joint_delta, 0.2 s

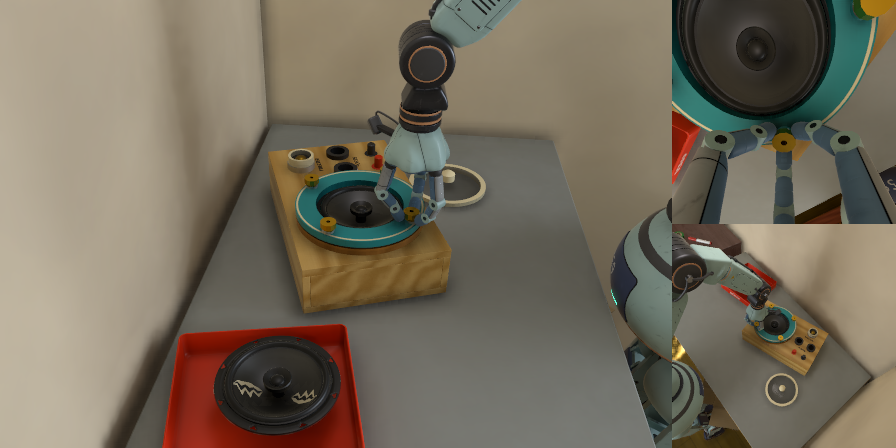R joints -12 24 113 -1 39 166, 438 95 133, 0 0 -100, -89 -45 -1, 20, tips 0 -18 146, 16 9 146, -16 9 147. Torso joints 318. Base. Camera 318 918 688, 23 -78 -58, -96 -28 1

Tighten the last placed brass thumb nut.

R499500501496500330506t500496500i503502500m496502500
